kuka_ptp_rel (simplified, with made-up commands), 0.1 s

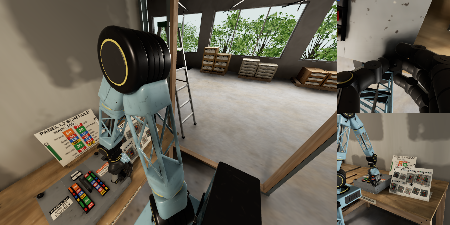R joints 33 11 31 145 -13 26 85, 422 -26 115, 0 0 -100, 25 -97 0, 19, tips 0 -20 175, 30 11 176, 0 23 179, -30 11 176. Torso joints 525. Base. Camera -13 128 835, 44 -70 -56, -84 -54 0

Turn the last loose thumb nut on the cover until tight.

PTP_REL {A1 -2.46, A2 -0.34, A3 -2.46, A4 0.14, A5 0.76, A6 -0.33, A7 9.06}
GRIP(4.5)
SET_middle({middle_x 0.0, middle_y 0.6, middle_z 1.0})
